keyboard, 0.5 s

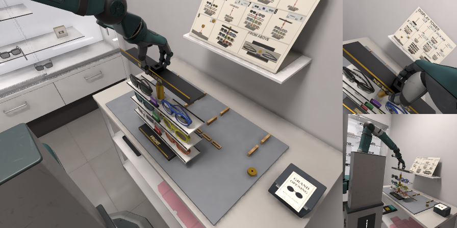R -63 342 545, -2 100 1, 77 1 64, 40, tips 16 18 124, 22 73 125, 4 74 125. Base. Camera 712, -2 71 70, 100 3 0

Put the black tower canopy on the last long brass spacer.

> d2 f30 s2 x15
